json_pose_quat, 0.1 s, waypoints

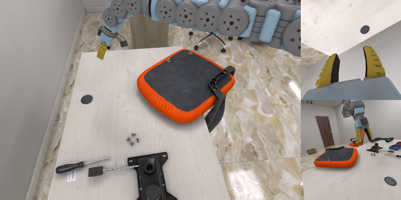R 912 94 281, 39 16 -91, -38 92 0, 66. Base. Camera 242 542 854, 40 -48 -78, -78 -63 -2
{"arm": {"position": [0.912, 0.094, 0.281], "rotation": [0.213, -0.190, 0.957, 0.043], "gripper": 0.066}, "base": [0.000, 0.000, 0.000]}

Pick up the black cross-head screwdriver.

{"arm": {"position": [0.911, 0.093, 0.281], "rotation": [0.215, -0.187, 0.958, 0.046]}, "base": [0.000, 0.000, -0.001]}
